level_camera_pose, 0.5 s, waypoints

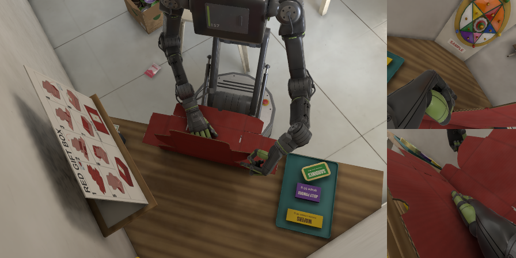R -89 1528 633, 18 90 -39, 27 -43 -86, 29, tips 56 104 74, 26 143 98, 4 153 102, -18 145 98, -40 123 85. L 57 1301 433, -94 30 14, 4 -32 95, 0, tips 21 -44 80, 18 -46 124, 6 -44 75, -10 -40 66, -22 -39 60. Base. Camera 2315, -9 91 40, 100 9 0
R478882408518590461527457414029t500500500i500500500m500500500r500500500l500500500 L514825358406530514504468595000t500500500i500500500m500500500r500500500l500500500 B500500500

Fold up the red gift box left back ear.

R478886409517594469528466410014i500499499m500494507r502486512l500498503 L521826382411535529526487596000t499500500i500497501 B500501500
